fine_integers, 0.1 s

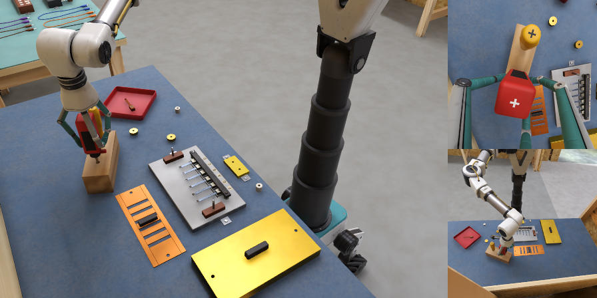R 684 -217 139, -7 -4 -100, -69 72 2, 37, tips 0 -45 198, 17 6 201, 8 8 196. Base. Camera 884 592 808, -45 -59 -67, -79 61 0
68384,-21681,13867,11441,-28446,193,3663,0,-4461,19774,1707,565,20118,834,801,19640,0,0,0

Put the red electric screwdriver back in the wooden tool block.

68450,-21730,14115,11444,-28447,219,3666,0,-4661,19774,1707,565,20018,681,762,19653,-8,17,-1
